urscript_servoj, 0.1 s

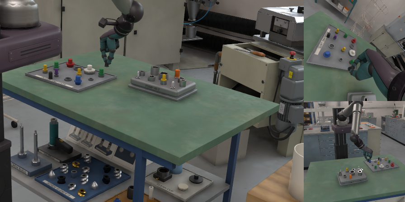R joints -12 67 -27 81 -93 -58 50, 608 71 98, 1 3 -100, 38 92 4, 1, tips 15 35 124, 16 58 125, 7 45 63, -10 43 56, -22 42 51. Torso joints 877. Base. Camera -863 -917 621, 82 44 -36, 49 -87 7
servoj([-0.2172, 1.1769, -0.4688, 1.4167, -1.6223, -1.0123, 0.8687])
rq_move(252)
set_thumb([0.015, 0.035, 0.124])
set_index([0.016, 0.058, 0.125])
set_middle([0.007, 0.045, 0.063])
set_ring([-0.010, 0.043, 0.056])
set_little([-0.022, 0.042, 0.051])
set_torso([0.877])
set_base([0.000, 0.000, 0.0000])

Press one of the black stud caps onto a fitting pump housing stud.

servoj([-0.0996, 1.2239, -0.5196, 1.2675, -1.7006, -1.1243, 0.9226])
rq_move(255)
set_thumb([0.017, 0.052, 0.118])
set_index([0.019, 0.042, 0.119])
set_little([-0.021, 0.041, 0.052])
set_base([0.000, 0.000, -0.0001])
